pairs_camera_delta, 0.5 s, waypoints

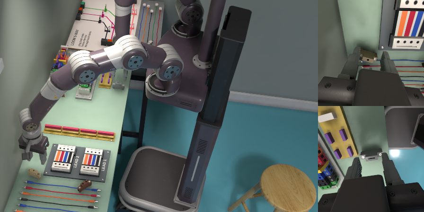R -189 -139 1918, -11 69 72, 99 15 1, 45. L -467 200 1546, -10 68 72, 97 24 -9, 45. Base. Camera 1378, 11 -69 -72

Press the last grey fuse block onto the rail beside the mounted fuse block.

R: position x=+0 y=+0 z=+0 | L: position x=-6 y=+20 z=-13 rotation rx=-1.1 ry=+5.1 rz=+5.8 | base forward=+0 left=+0 turn_left=+0.0
